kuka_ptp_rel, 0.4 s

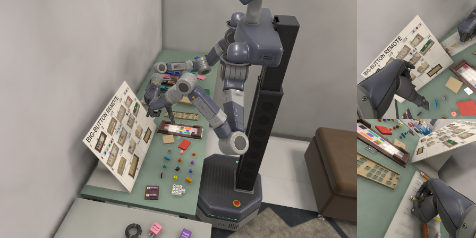R joints 18 40 -57 73 62 -68 -50, 505 16 5, 1 7 -100, 15 99 7, 0, tips 18 35 106, 19 56 108, 7 44 68, -10 40 60, -21 39 54. L joints 93 51 -61 126 63 -94 5, 389 328 204, 1 0 -100, -99 10 -1, 72, tips 15 12 123, 15 -106 124, 6 -44 74, -10 -40 66, -22 -39 60. Torso joints 576. Base. Camera 164 1177 915, 13 -76 -63, -98 -19 3

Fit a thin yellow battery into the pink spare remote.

R: PTP_REL {A1 -0.04, A2 0.10, A3 0.04, A4 0.30, A5 -0.06, A6 -0.20, A7 0.33}
R: SET_middle({middle_x 0.0, middle_y 1.1, middle_z -3.2})
R: SET_ring({ring_x 0.1, ring_y 1.2, ring_z -0.9})
R: SET_little({little_x -1.1, little_y 1.1, little_z -2.3})
